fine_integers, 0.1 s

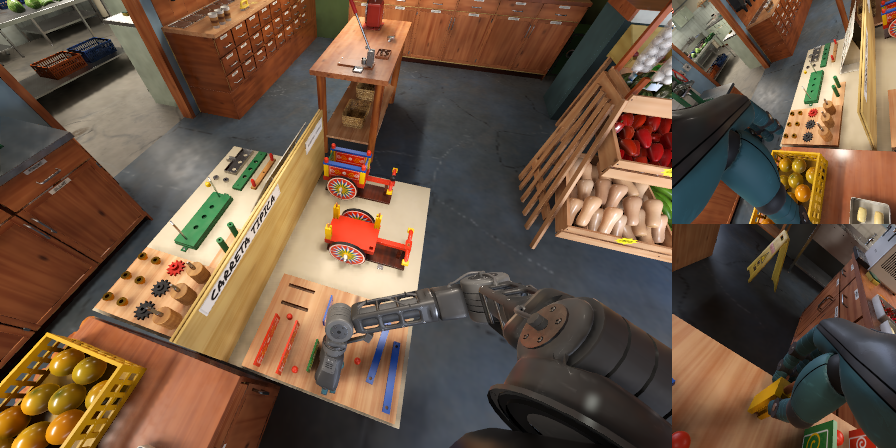R 257 -93 943, 0 1 -100, -41 91 1, 15, tips 16 32 124, 23 62 125, 5 62 125, -10 40 62. L 420 401 1542, 0 0 -100, -88 47 0, 96, tips 15 12 123, 21 -106 124, 4 -106 125, -13 -107 122. Base. Head -48 55. Camera 209 -54 1804, 39 -43 -81, -74 -67 0
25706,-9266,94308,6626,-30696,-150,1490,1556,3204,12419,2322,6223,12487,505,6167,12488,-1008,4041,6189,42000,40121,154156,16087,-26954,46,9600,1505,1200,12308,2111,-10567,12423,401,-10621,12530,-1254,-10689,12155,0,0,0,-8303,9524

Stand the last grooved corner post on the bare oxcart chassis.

25704,-9263,94324,6626,-30694,-147,29,1907,6234,11077,2119,4730,11992,489,4584,11795,-1008,4041,5889,41981,40133,154135,16088,-26954,47,9600,1502,1198,12309,2112,-10566,12424,401,-10619,12530,-1256,-10688,12155,9,3,2,-8297,9525
